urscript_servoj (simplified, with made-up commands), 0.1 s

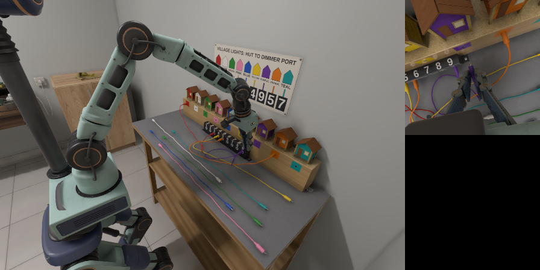R joints 7 28 -14 94 18 42 -29, 611 -160 124, 33 -1 -94, -2 -100 1, 11. Torso joints 281. Base. Camera 51 -600 598, 49 69 -53, 82 -57 2
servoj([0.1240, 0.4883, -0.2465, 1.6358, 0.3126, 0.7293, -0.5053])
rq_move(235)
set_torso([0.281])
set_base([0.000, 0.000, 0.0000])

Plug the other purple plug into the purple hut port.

servoj([0.1548, 0.5385, -0.2119, 1.5645, 0.3258, 0.7510, -0.5763])
rq_move(255)
